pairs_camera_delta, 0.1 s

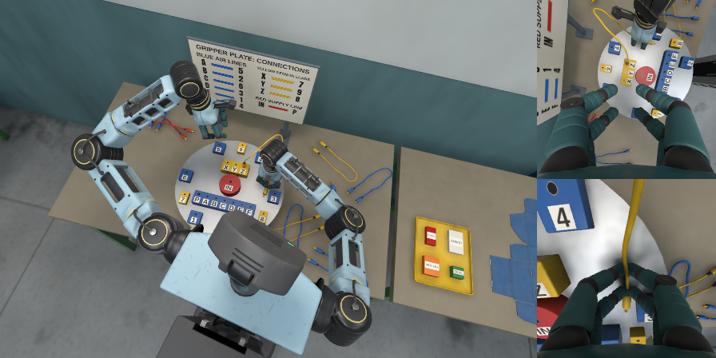R 2 10 1150, -7 41 91, 95 31 -7, 0, tips 19 -5 132, 19 6 132, -19 10 131, -19 -7 131. L -152 -150 921, 19 39 90, -4 92 -39, 23, tips 19 20 131, 19 -19 131, -19 -20 131, -19 19 131. Base. Camera 1939, 7 -41 -91

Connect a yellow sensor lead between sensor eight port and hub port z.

R: position x=-1 y=-1 z=+3 rotation rx=-0.1 ry=+0.3 rz=+0.7 thumb thumb_x=+0 thumb_y=+8 thumb_z=-4 index index_x=+0 index_y=-12 index_z=-6 middle middle_x=+0 middle_y=-11 middle_z=-4 ring ring_x=+0 ring_y=+11 ring_z=-4 | L: position x=+0 y=+0 z=+0 grip=+1 thumb thumb_x=+0 thumb_y=+0 thumb_z=+0 index index_x=+0 index_y=-1 index_z=+0 middle middle_x=+0 middle_y=+0 middle_z=+0 ring ring_x=+0 ring_y=+0 ring_z=+0 | base forward=+0 left=+0 turn_left=+0.0
